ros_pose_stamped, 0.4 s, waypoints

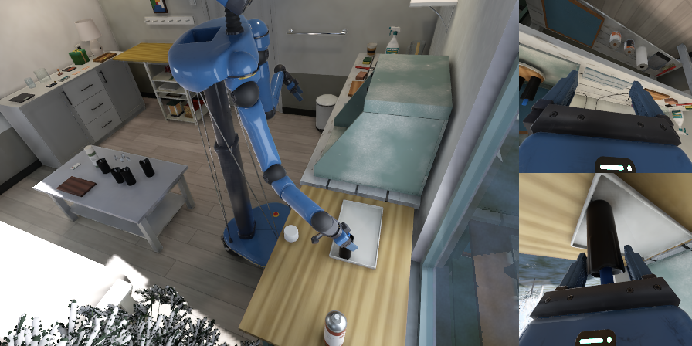R 487 -563 962, 52 22 -82, -40 92 0, 65. L 288 541 1051, 57 0 -82, 0 100 0, 94. Base. Camera 318 -1286 1993, -16 73 -66, 99 11 -12
right_pose: {position: {x: 0.4870, y: -0.5634, z: 0.9620}, orientation: {x: -0.194, y: 0.935, z: 0.060, w: 0.290}}
right_gripper: {position: 0.0653}
left_pose: {position: {x: 0.2882, y: 0.5408, z: 1.0505}, orientation: {x: 0.000, y: 0.955, z: -0.001, w: 0.296}}
left_gripper: {position: 0.0940}
base: {forward: 0.0000, left: 0.0000, turn_left: 0.000}

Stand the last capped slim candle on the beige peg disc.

right_pose: {position: {x: 0.4867, y: -0.5633, z: 0.9558}, orientation: {x: -0.194, y: 0.935, z: 0.059, w: 0.290}}
right_gripper: {position: 0.0654}
left_pose: {position: {x: 0.2880, y: 0.5410, z: 1.0504}, orientation: {x: 0.000, y: 0.955, z: -0.001, w: 0.297}}
base: {forward: -0.0001, left: 0.0000, turn_left: 0.000}
